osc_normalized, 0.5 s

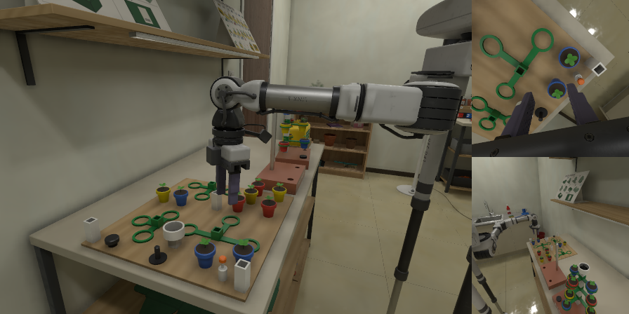R 784 297 173, 2 3 -100, -60 80 1, 48. Base. Camera 690 837 434, 13 -94 -30, -99 -14 1

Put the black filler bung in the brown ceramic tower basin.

[0.324, 0.241, -0.332, -0.044, 0.039, 0.173, 0.13, 0.000, 0.000, 0.000]
